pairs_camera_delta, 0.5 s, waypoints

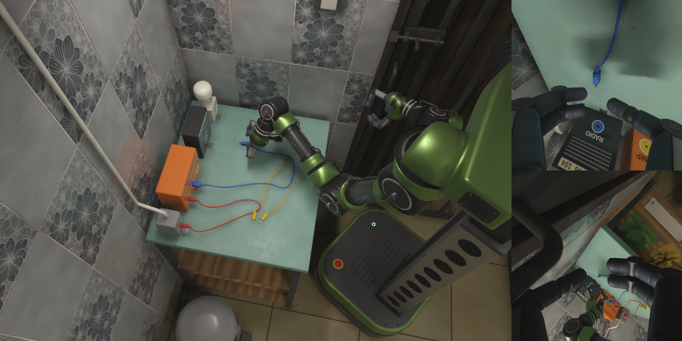R 393 -208 1456, -59 4 81, 31 93 18, 24, tips 0 -21 130, 12 20 130, -12 20 130. L -25 -109 1530, -31 8 95, -19 97 -14, 24, tips 0 21 130, 12 -20 131, -12 -20 131. Base. Camera 2156, -2 -46 -89

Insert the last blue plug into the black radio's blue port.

R: position x=+0 y=+0 z=+0 grip=+1 thumb thumb_x=+0 thumb_y=+0 thumb_z=+0 index index_x=+0 index_y=+0 index_z=+0 middle middle_x=+0 middle_y=+1 middle_z=+1 | L: position x=-7 y=+13 z=+77 rotation rx=-20.8 ry=+11.1 rz=-6.9 grip=-1 thumb thumb_x=+0 thumb_y=+0 thumb_z=+0 index index_x=+0 index_y=+0 index_z=+0 middle middle_x=+0 middle_y=+0 middle_z=+0 | base forward=+0 left=+0 turn_left=+0.0
